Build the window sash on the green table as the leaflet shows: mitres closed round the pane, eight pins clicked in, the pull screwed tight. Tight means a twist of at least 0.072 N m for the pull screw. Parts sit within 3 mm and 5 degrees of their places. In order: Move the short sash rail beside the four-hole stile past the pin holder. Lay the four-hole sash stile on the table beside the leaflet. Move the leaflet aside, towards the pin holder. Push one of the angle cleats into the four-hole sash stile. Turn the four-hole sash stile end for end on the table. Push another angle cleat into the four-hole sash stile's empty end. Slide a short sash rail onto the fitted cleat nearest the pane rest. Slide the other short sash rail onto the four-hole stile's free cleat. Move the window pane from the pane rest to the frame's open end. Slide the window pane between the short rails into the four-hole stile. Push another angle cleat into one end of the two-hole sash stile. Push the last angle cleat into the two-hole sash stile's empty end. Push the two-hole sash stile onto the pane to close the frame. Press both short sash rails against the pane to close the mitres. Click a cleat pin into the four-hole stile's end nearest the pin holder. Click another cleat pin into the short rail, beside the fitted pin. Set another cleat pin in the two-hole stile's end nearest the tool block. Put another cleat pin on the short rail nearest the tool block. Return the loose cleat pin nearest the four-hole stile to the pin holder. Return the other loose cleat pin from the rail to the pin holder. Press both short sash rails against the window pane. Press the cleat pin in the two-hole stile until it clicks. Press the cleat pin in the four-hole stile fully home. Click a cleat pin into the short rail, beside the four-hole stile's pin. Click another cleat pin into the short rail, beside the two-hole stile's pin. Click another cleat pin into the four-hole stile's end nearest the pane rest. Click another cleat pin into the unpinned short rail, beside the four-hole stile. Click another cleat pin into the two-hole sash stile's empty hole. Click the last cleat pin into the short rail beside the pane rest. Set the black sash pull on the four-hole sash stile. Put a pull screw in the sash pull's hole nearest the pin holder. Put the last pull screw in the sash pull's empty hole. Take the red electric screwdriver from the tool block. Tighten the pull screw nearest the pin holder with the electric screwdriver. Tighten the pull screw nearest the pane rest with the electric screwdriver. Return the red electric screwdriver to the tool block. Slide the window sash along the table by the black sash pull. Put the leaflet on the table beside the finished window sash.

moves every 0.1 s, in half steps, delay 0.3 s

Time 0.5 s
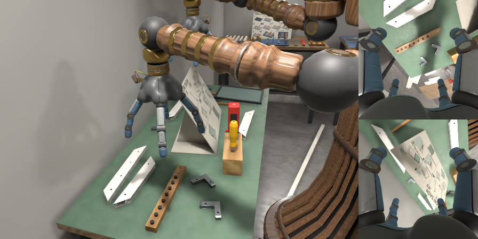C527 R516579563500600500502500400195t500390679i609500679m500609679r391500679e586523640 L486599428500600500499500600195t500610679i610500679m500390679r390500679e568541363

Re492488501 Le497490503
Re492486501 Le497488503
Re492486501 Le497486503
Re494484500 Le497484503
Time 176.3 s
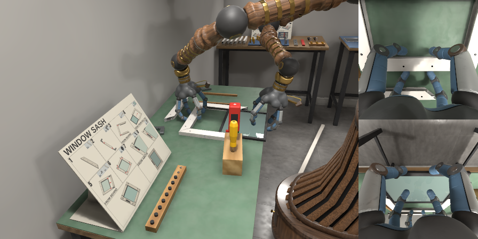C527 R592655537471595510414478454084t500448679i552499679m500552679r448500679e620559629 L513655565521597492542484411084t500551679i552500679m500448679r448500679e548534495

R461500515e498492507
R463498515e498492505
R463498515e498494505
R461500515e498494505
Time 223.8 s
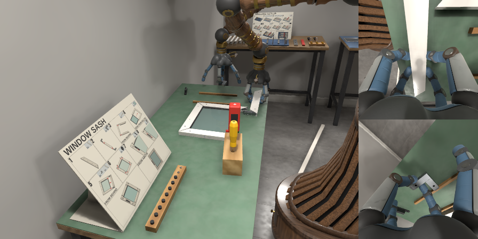C527 R565647665500600501469501405013t500484678i616500677m500516678r383500676e649522695 L605658609499600497409498459049t500536678i535497677m503467676r464503676e554522548

R625502496e568478538
R621508497e567486534
R614514494e562498527
R585518492e541508516 Lt500485493i485514493r515486494
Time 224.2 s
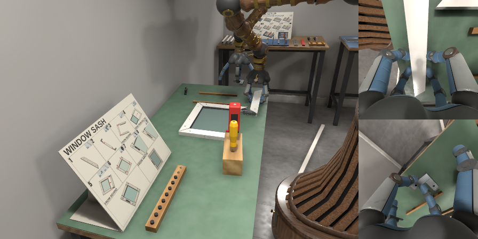C527 R592647664500600501468501405013t500484678i616500677m500516678r383500676e666515706 L605658609499600497409498459049t500536678i535497677m503467676r464503676e554522548

R544532487e512528504 L501502497
R516534485e495530498 Lt500487495i482503492m497517493r516497494
hold
hold
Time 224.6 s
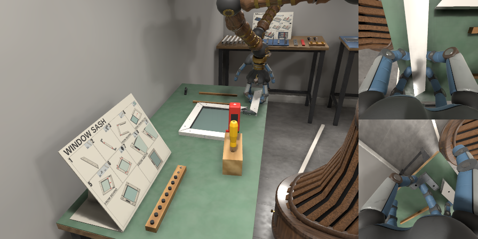C527 R616650664500600501468501405013t500484678i616500677m500516678r383500676e680513713 L605658609499600497409498459049t500536678i535497677m503467676r464503676e554522548

hold
R501498497 Li482506492m495516493
hold
hold
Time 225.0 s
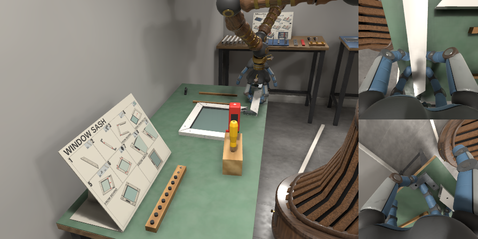C527 R617654662500600500468501405013t500484678i616500677m500516678r383500676e680517713 L605658609499600497409498459048t500535678i535495677m504468676r465504676e554522548

Lt500487494i482507492m494516493r515494494
hold
R499498496
R499498496500498500500
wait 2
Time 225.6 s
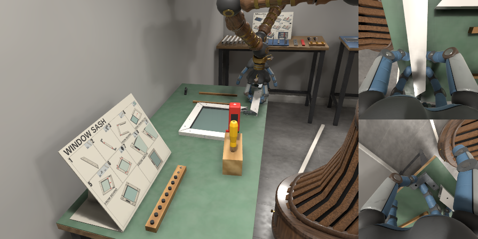C527 R617654662501600500468501405013t500484678i616500677m500516678r383500676e679517712 L605658609499600497409498460048t500535678i534495677m505468676r465504676e554522548

R495510493497494499500e501532497 Li482508492m493516493r515493494
R489522487497490497500e506554498
R489516483497492499500e495544493
R493504481 Li482509492m492516493r515492494
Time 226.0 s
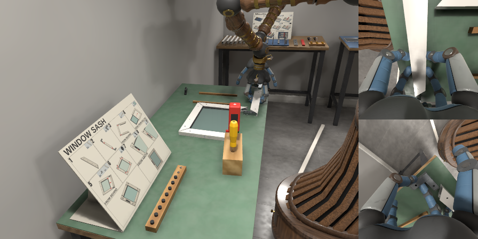C527 R617654662501600500469500405013t500484678i616500677m500516678r383500676e679517712 L605658609499600497409498459048t500535678i534495677m505468676r465504676e554522548

R495498481
R496496480
R497496482
R496498484 Li482510492r515491494
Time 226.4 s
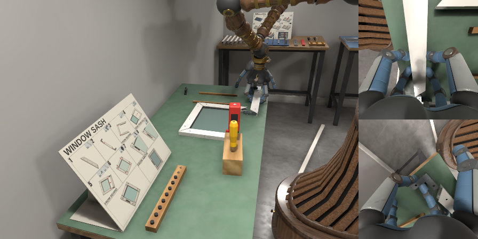C527 R615658659502600498474499403013t500484678i616500677m500516678r383500676e679525712 L605658609499600497409498459048t500535678i534496677m504468676r465504676e554522548

R495498483
R497498482
R496498478
R494498474 Li482511492m491516493
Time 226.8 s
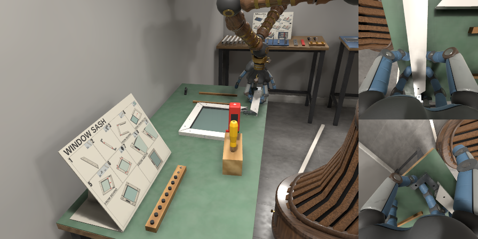C527 R614657656502600498474499403013t500484678i616500677m500516678r383500676e677526711 L605658609499600497409498459048t500535678i534496677m504468676r465504676e554522548

R493498471
R491498471
R495498483
Li482512491r515490494
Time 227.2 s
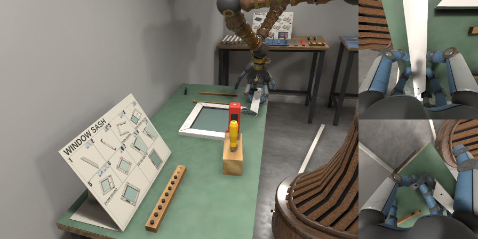C527 R613657651502600498474499403013t500484678i616500677m500516678r383500676e675527710 L605658609499600497409498459048t500535678i534496677m504468676r465504676e554522548

hold
hold
Rt500506497m500491495
Rt500499500m500499500
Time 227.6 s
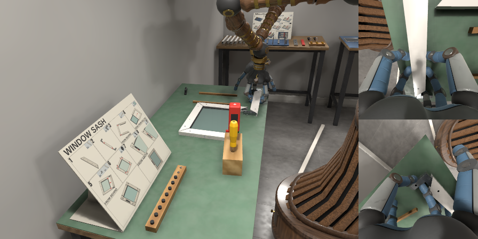C527 R611657648502600498474499403013t500484678i616500677m500516678r383500676e673528708 L605658609499600497409498459048t500535678i534496677m504468676r465504676e554522548

Rm500501500 Li482513492m490516493r515489494
R501500497t500499500m500502500
Rt500499499m500502499
Rt500498500m500503500
Rt500491500i513500494m500508500r488500494
Ri517500491m500508501r483500491
Ri521500487r483500490 Li482514491m489516493r515488494
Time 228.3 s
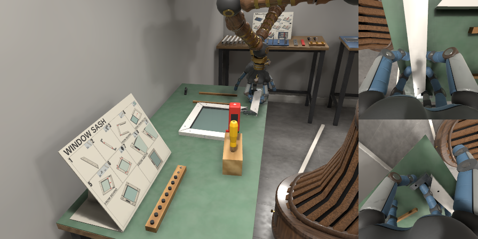C527 R611657648502600498474499403018t500481678i616500677m500519678r383500676e673528708 L605658609499600497409498459048t500535678i534496677m504468676r465504676e554522548

Ri517500487m500505502r484500489
R503496497493500503500i513500490m501505502r487500490e514496508
R506492500476500509500t500500501m501506502r490500492
R512488504461502515500i504500497
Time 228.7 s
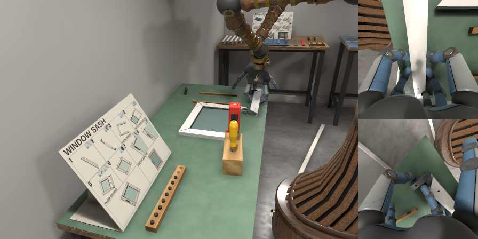C527 R611657648502600498474499403032t500473678i635500667m499524678r367500667e673528708 L605658609499600497409498459048t500535678i534496677m504468676r465504676e554522548

R516486509450502520500
R519488503452500519500i501500499m500499500r499500499 Lt501487494i482515492m488516493r515487494
R523492493465500514500
R519498482478502509500
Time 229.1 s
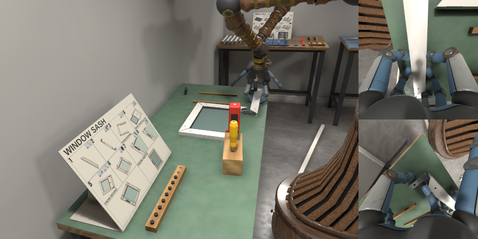C527 R613656648494597477474476406037t500473679i645500658m500529679r355500658e685529713 L605658609499600497409498459048t500535678i534496677m504468676r465504676e554522548

R504500473e514520497
R495500470i502500498
R492498475
R496498478 Lt501486494i482515491r515486494
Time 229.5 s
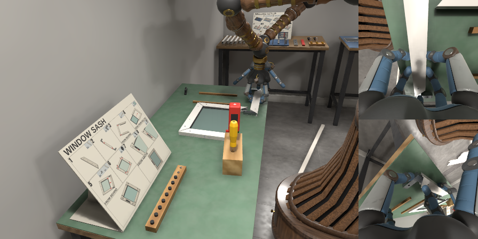C527 R617654645485588455477453415036t500472679i644500659m500528679r354500658e707538716 L605658609499600497409498459048t500536678i534497677m504468676r465504676e554522548

R497498482
R499498486
R498498490
Rt500500499
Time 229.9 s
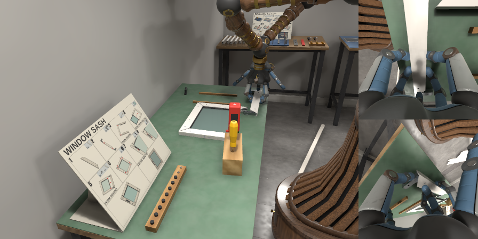C527 R615654640485588455477453415036t500472679i644500659m500528679r354500658e704539716 L605658609499600497409498459048t500536678i534496677m504468676r465504676e554522548

Rt500501499
R500500496 Lt501486494m487516493r515485493
R500500496t500502499
R500500494
R499500492t500503499
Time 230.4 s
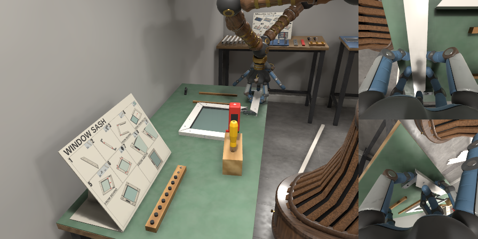C527 R615654639485588455477453415038t500471679i644500659m500528679r354500658e703539715 L605658609499600497409498459048t500536678i535496677m504468676r465504676e554522548

R499498492
hold
Rt500504499
R500500494
R503498501
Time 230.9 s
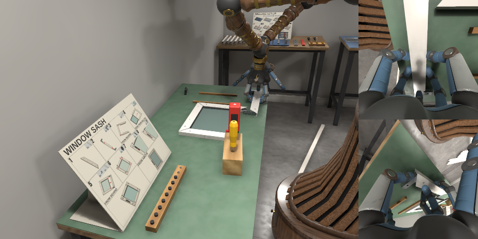C527 R615654639485588456477453415038t500471679i644500659m500528679r354500658e703539715 L605658609499600497409498459048t500536678i535497677m504468676r465504676e554522548

R507492519t500505498
R512480536506500498500e507470508
R516464547519500495500t500500499 Lt501486494m486516493
R520452550532498489500t500498501 L501492497
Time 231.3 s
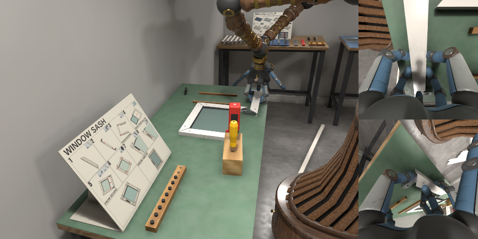C527 R615654640485588455477453415036t500473679i644500659m500528679r354500658e703539715 L605658609499600497409498459048t500536678i535496677m504468676r465504676e554522548

R526444554540498487500t500497501 L500474496
R538446558538500487500t500498501 L514460497500504500500
R557458557530500488500e500420504 L542460498500514500500e505474519
R571470554522500491500e519436503 L567470502500520500500e515484539
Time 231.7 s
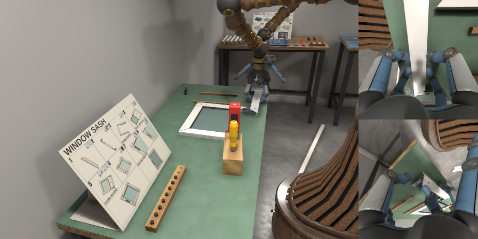C527 R619646652490595471476470408035t500474678i644500659m500528679r354500658e702526718 L605657609499600497409498459048t500535678i534496677m504468677r465504676e554522548

R576476552519500493500e531450503 L581480503502524499500e519496544
R564480544517500493500e529460502 L582488502502526499500e521504543
R547486531513500495500e519472499 L580490501502524499500e526508544
R528490517507500497500e508482499 L570492498502522499500e523506542
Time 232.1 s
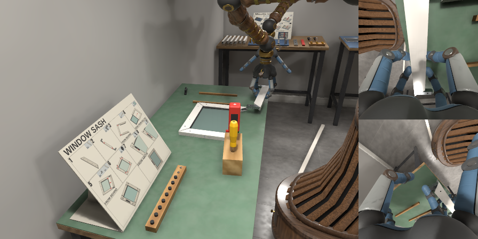C527 R632638665497600492474491404036t500472679i644500659m500528679r354500658e703508719 L615650609499600498405498470048t500535678i534496677m504468677r465504676e555517552

R513496506e500494500 L555494498504518499500t501486494m485517492r515485493e518504534
Re496500500 L538496498501512497500
L518496497
hold
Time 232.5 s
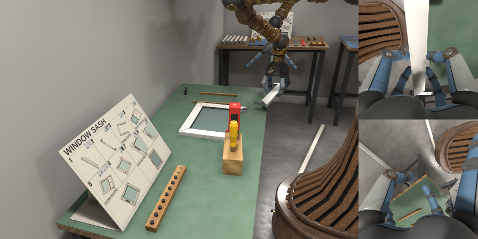C527 R641635672499600499474499404036t500472679i644500659m500528679r354500658e709500719 L632649610499600500401499487048t500535678i534496677m504468677r465504676e561518562

hold
hold
hold
hold
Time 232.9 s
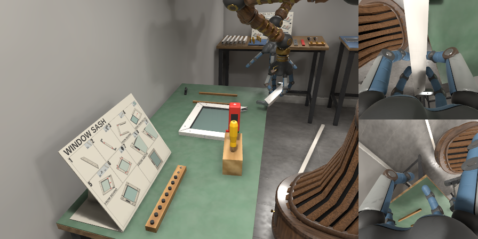C527 R641635672499600499474499404036t500472679i644500659m500528679r354500658e709500719 L635648610500600500400500491048t500535678i534496677m504468677r465504676e562519564

L499498498501500502500
hold
L500498496
hold
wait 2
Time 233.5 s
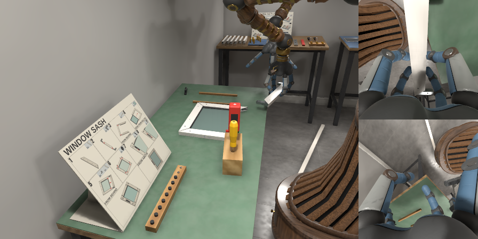C527 R641635672500600499474499404036t500472679i644500659m500528679r354500658e709500719 L635648610500600500400500491048t500535678i534496677m504468677r465504676e562519564

Rt500497502i501500499m500503501r501500501
Rt500479507i494500505m500521506r509500507
Rt500455507i481500513m500550507r521500515
Rt500433500i475500515m500569500r530500518
Rt500444495i480500511m500561493r527500514
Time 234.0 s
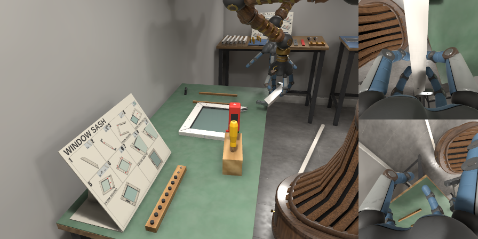C527 R641635672500600499474499404040t500470680i643500660m500530680r355500658e709500719 L635648610500600500400500491048t500535678i534496677m504468677r465504676e562519564

Rt500464493i485500506m500537492
Rt500484495i492500502
Ri495500501
hold
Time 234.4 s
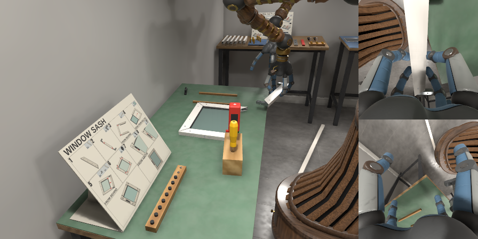C527 R641635672500600499474499404181t500400682i616500677m500600682r386500677e709500719 L635648610500600500400500491048t500535678i534496677m504468677r465504676e562519564

Rt500500499 Lt501486494i483515492
R499488492t500501500 Lt501486494
R490470480 Lt501486494
R482446466 Lt501486494
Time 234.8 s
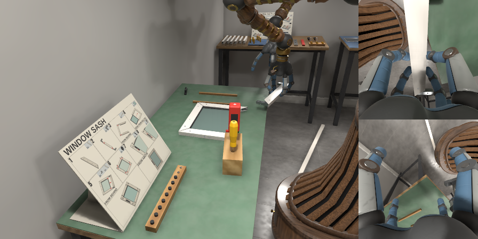C527 R641635672500600499474499404195t500389679i610500679m500609679r390500679e709500719 L635648610500600500400500491048t500535678i534496677m504468677r465504676e562519564

R475424454 Lt501486494
R471412447 Lt501486494
R470410445e463442482 Lt501486494
R472420451 Lt501486494
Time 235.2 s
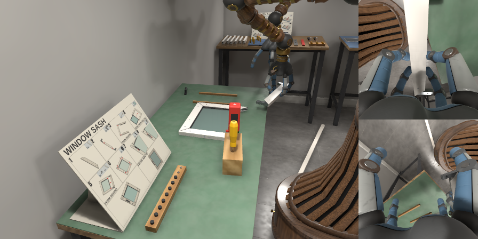C527 R638627667499600500474499404195t500391679i610500679m500609679r390500679e707496718 L635649610500600500400500491048t500535678i534496677m504468677r465504676e562519564

R478438461 Lt501486494
R488462475 Lt501486494
R496484489 Lt501486494
Lt501486494
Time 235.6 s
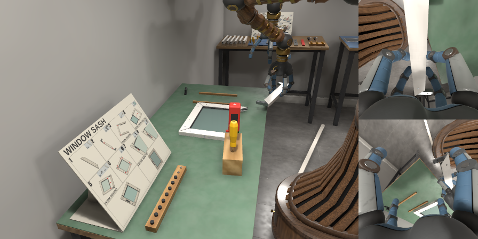C527 R632608657499600500474500404195t500391679i610500679m500609679r390500679e700484715 L635649609500600500400500491048t500535678i534496677m504468677r465504676e562519564

Lt501486494
Lt501486494m485517491
Lt501486494
Lt501486494
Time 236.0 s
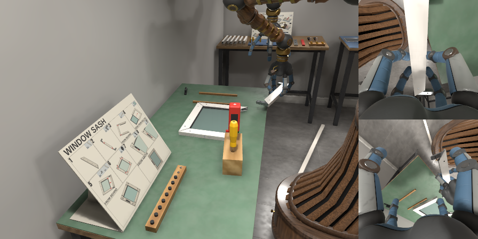C527 R631605655500600500474499404195t500391679i610500679m500609679r390500679e699481714 L635648610500600500400500491048t500535678i534496677m504468677r465504676e562519565

Lt501486494 B500501501
Lt501486494 B501503502
Lt501486494 B501504504
Lt501486494 B501505505
R500498496 Lt501486494 B502507506
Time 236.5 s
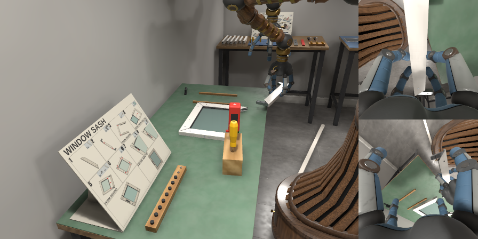C527 R631605655499600499474499403195t500391679i610500679m500609679r390500679e698481713 L635648609500600500400500491048t500535678i534496677m503468677r465504676e562519564

Lt501486494 B502508507
Lt501486494 B502509508
Lt501486494 B502509509
Lt501486494 B502510509
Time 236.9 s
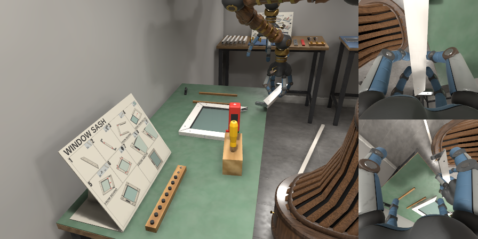C527 R627605652499600499475499403195t500391679i610500679m500609679r390500679e694481712 L632648607500600500401500489048t500535678i534496677m503468677r465504676e560519560

Lt501486494 B502510509
Lt501486494 B502510509
Lt501486494 B502509509
Lt501486494 B502509508
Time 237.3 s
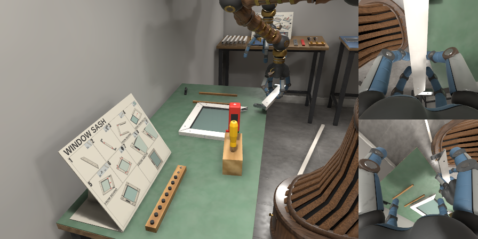C527 R622605647500600499478499402195t500391679i610500679m500609679r390500679e687481708 L627648602500600500401500487048t500535678i534496677m503468677r465504676e557519553

Lt501486494 B502508507
Lt501486493 B502507507
Lt501486493 B502506506
Lt501486494 B501505504
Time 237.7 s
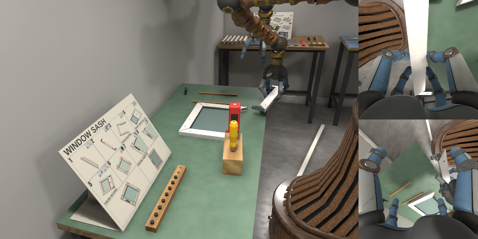C527 R616605641500600499480499402195t500391679i610500679m500609679r390500679e680481705 L623648596500600500401500484048t500535678i534496677m503468677r465504676e554519546

Lt501486494 B500504503
Lt501486494
Lt501486494
Lt501486494 B501500501
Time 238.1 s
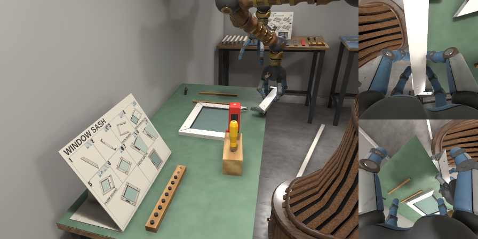C527 R612605638500600499482499402195t500391679i610500679m500609679r390500679e675481702 L620649593500600500402500482048t500535678i534496677m503468677r465504676e552519542

Lt501486494
Lt501486494 B500501501
Lt501486494
Lt501486494 B500502501
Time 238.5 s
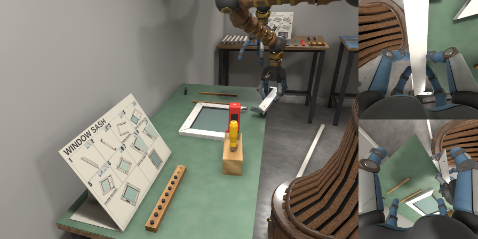C527 R612605637499600499483499402195t500391679i610500679m500609679r390500679e674481702 L620648592500600500402500482048t500535678i534496677m503468677r465504676e552519541

Lt502486494 B501502502
Lt502486494 B501503502
Lt502486494 B501503502
Lt502486494 B501503503
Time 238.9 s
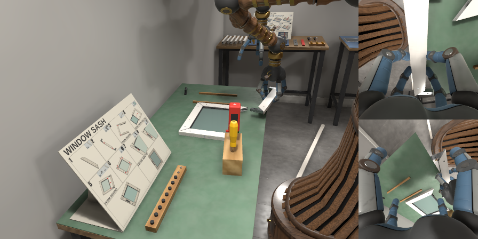C527 R611605636500600499483499401195t500391679i610500679m500609679r390500679e673481701 L619648592500600500402500482048t500535678i534496677m503468677r465504676e551519540

Lt502486494 B500503503
Lt502486494 B500503503
Lt502486494 B501504504
Lt502486494 B501504504
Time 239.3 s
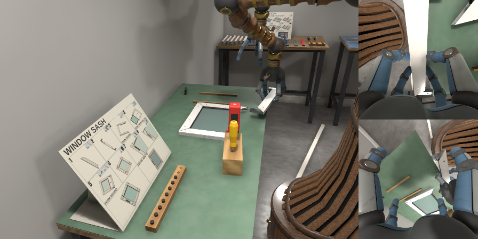C527 R609605635500600499484499401195t500391679i610500679m500609679r390500679e671481700 L618649590500600500402500481048t500535678i534496677m503468677r465504676e550519538

Lt502486494 B501504503
Lt502486494 B501504504
Lt502486494 B501505505
Lt502486494 B501505505
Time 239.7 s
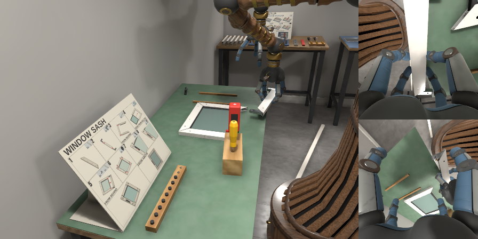C527 R608605632500600499485499401195t500391679i610500679m500609679r390500679e668481698 L616648588500600500402500480048t500535678i534496677m503468677r465504676e550519535

Lt502486494 B501505504
Lt502486494 B501505504
Lt502486494 B501505505
Lt502486494 B502505505
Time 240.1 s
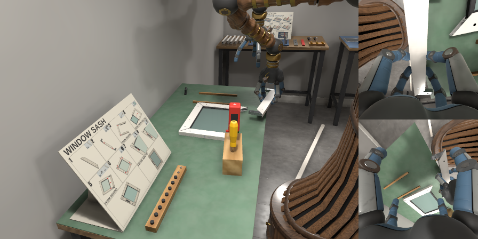C527 R605605629500600499486499401195t500391679i610500679m500609679r390500679e665481696 L614649585500600500402500479048t500535678i534496677m503468677r465504676e548519531

Lt502486494 B502505505
Lt502486494 B501505505
Lt502486494 B501505505
Lt502486494 B501505504
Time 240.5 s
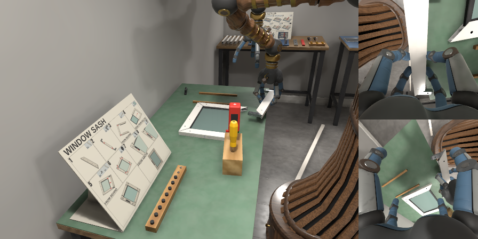C527 R602605626500600499487499401195t500391679i610500679m500609679r390500679e661481694 L612648582500600500403500477048t500535678i534496677m503468677r465504676e547519527

Lt502486494 B501505504
Lt502486494 B501505505
Lt502486494 B501505505
Lt502486494m485518491 B501505504
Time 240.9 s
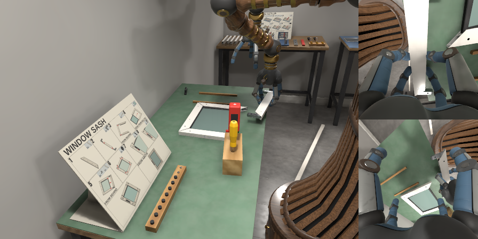C527 R599605623500600499489499401195t500391679i610500679m500609679r390500679e657481692 L610648579500600500403500476048t500535678i534496677m503468677r465504676e545519523

Lt502486494 B501505504
Lt502486494 B501505504
Lt502486494 B501504504
Lt502486494 B501504504
